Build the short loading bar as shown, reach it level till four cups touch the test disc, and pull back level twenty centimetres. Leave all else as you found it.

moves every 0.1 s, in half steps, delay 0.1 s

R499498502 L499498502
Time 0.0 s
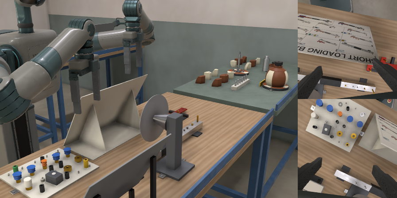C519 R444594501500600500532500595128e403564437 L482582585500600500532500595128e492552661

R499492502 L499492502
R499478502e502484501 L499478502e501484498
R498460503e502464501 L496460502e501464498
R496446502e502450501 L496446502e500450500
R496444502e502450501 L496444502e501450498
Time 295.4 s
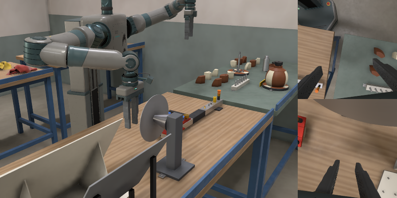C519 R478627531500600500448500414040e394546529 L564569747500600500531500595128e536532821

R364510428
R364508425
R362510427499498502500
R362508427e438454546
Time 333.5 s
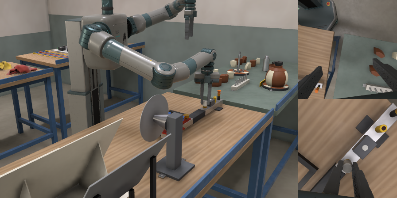C519 R576643638500600500599500483024e514587580 L564569747500600500531500595128e536532821

R497500498500634500500e494536521
R497500498500636500500
R497500498500636500500
R497500498500636500500
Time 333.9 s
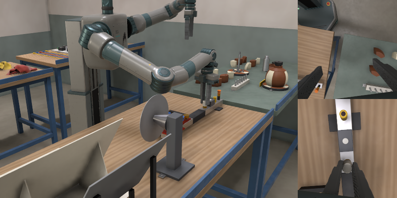C519 R576643638500600500556500417024e513593583 L564569747500600500531500595128e536532822

R497500498500636500500e496540529
R497500498500634500500
R497500498499634502500
R497500498500634500500
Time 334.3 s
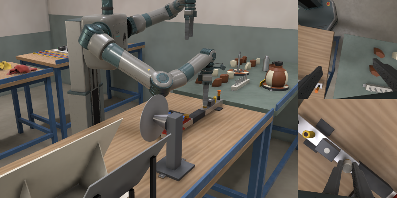C519 R576644638500600500479500402024e511600587 L564570747500600500531500595128e536532822

R497500498500636500500e493540540
R497500498500636500500
R497502498500636500500e497524528
R497502498500634500500e502506511
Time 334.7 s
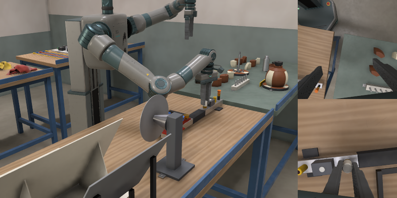C519 R576644638500600500415500448024e510606592 L564569747500600500531500595128e536532821

R497502498500626500500e507484488
R497502498500612500500e511470476
R497502498500586500500e510466473
R497502498500558500500e510468477
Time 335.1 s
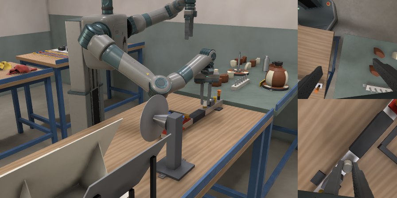C519 R576644638500600500402500518024e510606592 L564569747500600500531500595128e536532821

R497500498500532500500
hold
hold
hold
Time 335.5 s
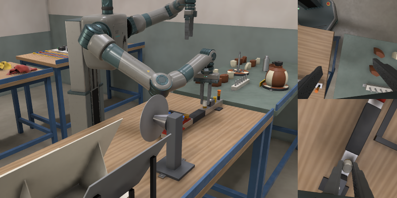C519 R576644638500600500407500537024e511602589 L564569747500600500531500595128e536532821

hold
R497502498500498500514
R497502498500498500509
hold
R497496500
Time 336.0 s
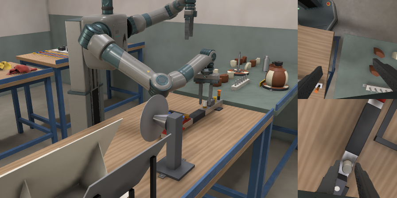C519 R576644638500600500407500537036e511602588 L564569747500600500531500595128e536532821

R497496500500490500500e506484495
R497496500500472500500e513462480
R498498499500442500500e517430460
R497498498500408500500e519414454
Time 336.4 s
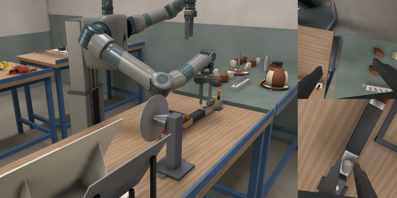C519 R576644638500600500405500531033e511600587 L564569747500600500532500595128e536532822

R497498498502382501500
R497498498502368501500
R498498499502362501500
R498496499503360500500
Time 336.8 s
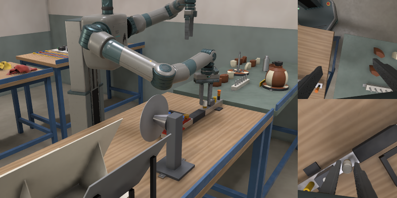C519 R576644638500600500405500470033e514587581 L564569747500600500531500595128e536532822

R497496498501360498500
R497496498503360500500
R497498498500360500500
R497498500500360500500
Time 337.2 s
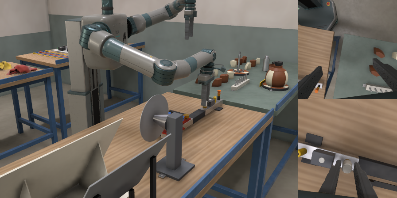C519 R576644638500600500458500409033e515582578 L564569747500600500531500595128e536532822

R497498500500360500500
R497498500502358501500
R498498499502358501500
R498498499503360500500
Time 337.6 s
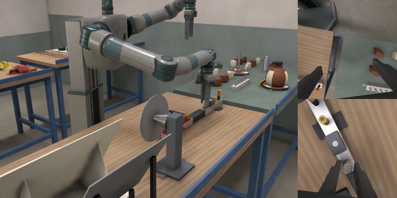C519 R576644638500600500540500408033e516578578 L564569747500600500532500595128e536532822

R498498499501360498500
R497498498500360500500
R497498498500360500500
R498496499500360500500
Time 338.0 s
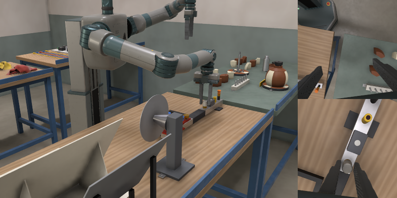C519 R576644638500600500595500469033e516574577 L564569747500600500531500595128e536532822

R497498500502360501500
R497498500500360500500
R497498498500364500500
R497498498500372500500
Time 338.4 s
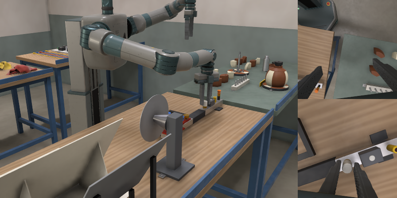C519 R576644638500600500587500550033e517571577 L564569747500600500531500595128e536532822

R498498499502394501500
R498498499500422500500
R497498500500452500500
hold
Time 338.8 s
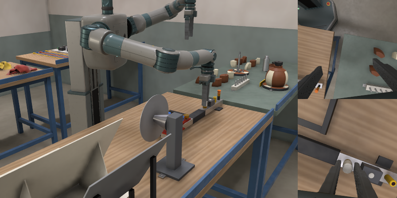C519 R576644638500600500538500593033e517569576 L564569747500600500531500595128e536532822

hold
hold
hold
R497498498500500500467
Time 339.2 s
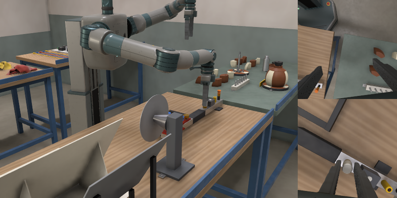C519 R576644638500600500528500596033e517568577 L564569747500600500531500595128e536532822

hold
hold
hold
R498498499500510500500
R498498499500526500500
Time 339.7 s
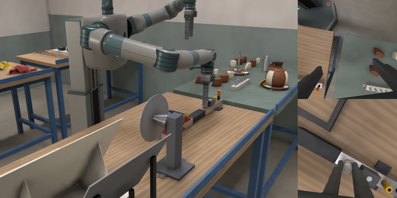C519 R576644638500600500528500596024e517568576 L564569747500600500531500595128e536532822

R497498498500558500500
R497498498500592500500
R497498498500618500500
R497498498500632500500
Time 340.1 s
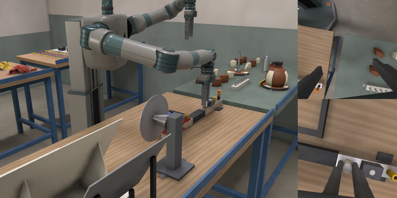C519 R576644638500600500562500579024e517569577 L564569747500600500531500595128e536532822

R497498498500638500500
R497498498500640500500
R497498498500640500500
R497498498498640499500
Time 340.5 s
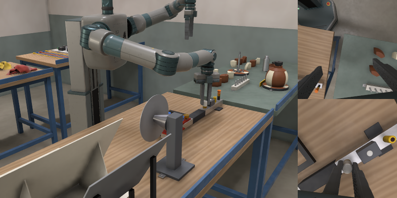C519 R576644638500600500600500509024e517572577 L564569747500600500531500595128e536532822

R497498498498640499500
R497498498500640500500
R497498498500640500500
R497498498500640500500
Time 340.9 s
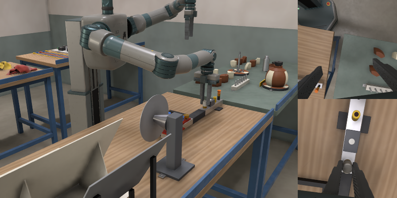C519 R576644638500600501573500432024e516575577 L564569747500600500531500595128e536532822

R497498498499640502500
R497498498499640502500
R497498498499640502500
R496498499499640502500e498530513
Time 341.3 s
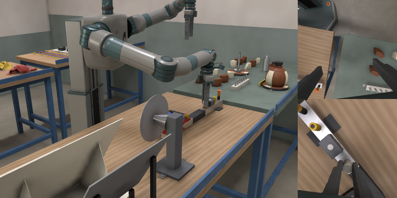C519 R576644638500600501499501400024e515578577 L564569747500600500531500595128e536532822

R496498499499640502500
R496498499499640502500
R496498499500640500500
R496498499500640500500
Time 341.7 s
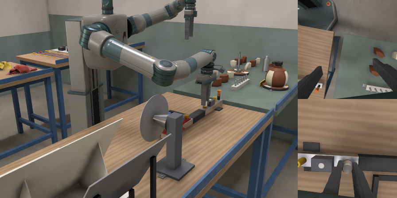C519 R576644638500600500425500434024e514583579 L564569747500600500531500595128e536532822

R496498499499634502500
R496498499499626502500
R497498498500606500500
R497498498500578500500
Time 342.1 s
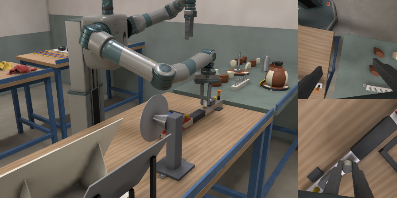C519 R576644638500600500400500506024e514588580 L564569747500600500532500595128e536532822

R497498498500548500500
hold
hold
hold
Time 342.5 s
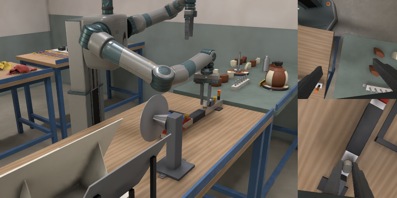C519 R576644638500600500406500534024e513591581 L564569747500600500531500595128e536532822

hold
R496498499500500500515
R496498499500500500509
hold
R498498499
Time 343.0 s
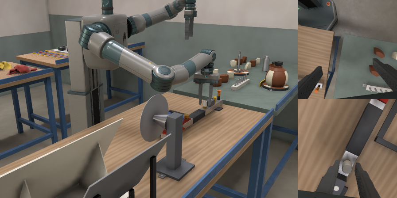C519 R576644638500600500406500534037e513591581 L564569747500600500531500595128e536532822

R498498499500492500500
R498498499500476500500
R498498499500448500500
R498498499500414500500
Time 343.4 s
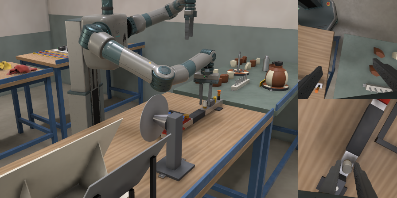C519 R576644638500600500405500530033e513590581 L564569747500600500532500595128e536532822

R497498500500388500500
R496498499500374500500
R497498498500368500500
R497498498502368501500
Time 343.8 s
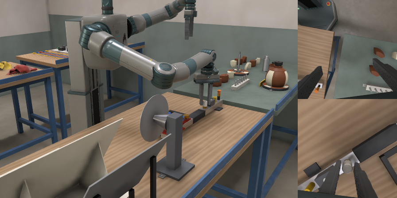C519 R576644638500600500404500472033e514586580 L564569747500600500531500595128e536532822

R498496499502366501500
R498498499502366501500
R498498499501366498500
R497498500501366498500
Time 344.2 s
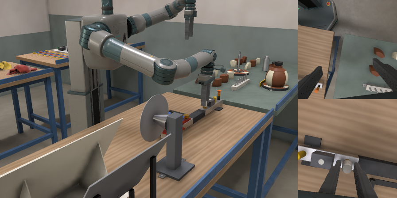C519 R576644638499600500453499412033e515581579 L564569747500600500531500595128e536532822

R496498499501366498500
R497496500500366500500
R497498498500366500500
R498498499502366501500
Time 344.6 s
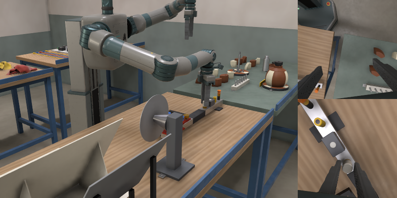C519 R575644638500600500531500405033e516577577 L564569747500600500531500595128e536532822

R497498498502368501500
R498498499502368501500
R498498499500366500500
R497496500500366500500
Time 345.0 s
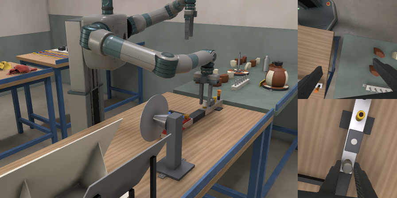C519 R576644638500600500589500455033e516574577 L564569747500600500531500595128e536532822

R497498500500366500500
R497498500502366501500
R497498498502366501500
R497498498502366501500
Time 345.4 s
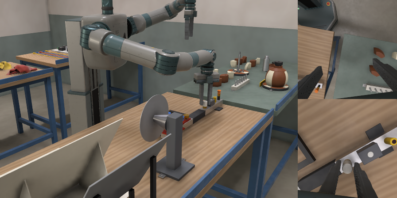C519 R576644638500600500594500533033e517571577 L564569747500600500531500595128e536532822

R497498498501372498500
R497498498501382498500
R498498499500402500500
R498496499500428500500
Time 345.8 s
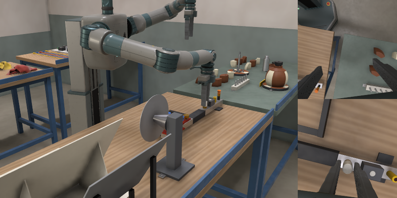C519 R576644638500600500545500590033e517568576 L564569747500600500531500595128e536532822

R497498500500456500500
hold
hold
hold
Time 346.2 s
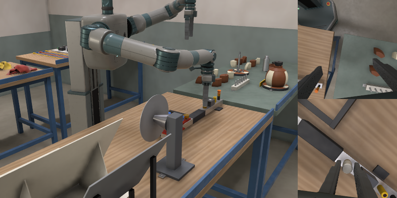C519 R576644638500600500512500599033e517567576 L564569747500600500531500595128e536532822

hold
R498498499500500500467
hold
hold
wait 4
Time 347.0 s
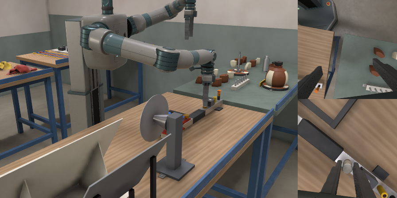C519 R576644638500600500512500599024e517567576 L564569747500600500531500595128e536532822

hold
R497498498500508500500
R497498498500524500500
R497498498500554500500
R497498498500586500500
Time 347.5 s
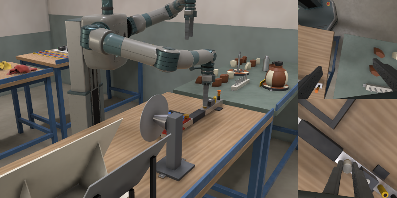C519 R576644638500600500517500599023e517568576 L564569747500600500531500595128e536532822

R497498498500612500500
R497498498500626500500
R497498498500632500500
R497498498500634500500
